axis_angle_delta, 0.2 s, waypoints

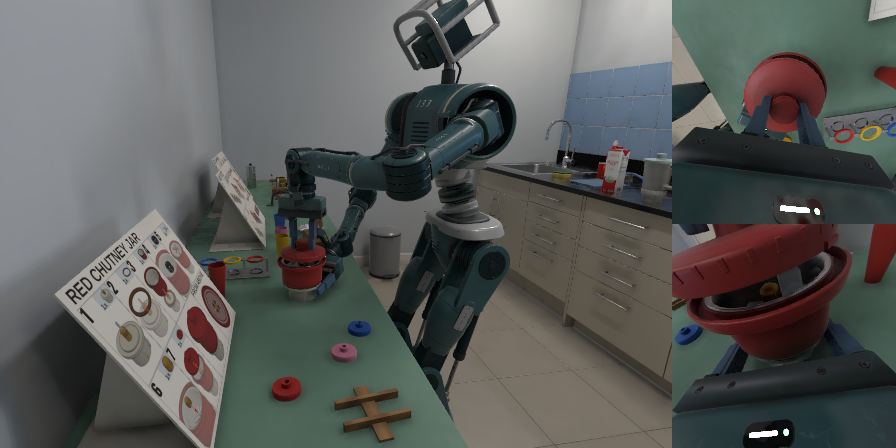R 468 159 28, 64 72 -27, 75 -67 -1, 94. L 465 161 144, 0 1 -100, 91 -42 0, 36. Base. Camera 557 1110 463, -18 -95 -27, -98 18 0

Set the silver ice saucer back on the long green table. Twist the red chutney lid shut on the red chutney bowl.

right position: 0.0 0.0 0.0; gripper: 8.0
left position: 0.3 -0.2 -0.4; rotation: 0.96 -0.10 -0.28 0.2; gripper: 2.2
base: 0.0 0.0 0.0
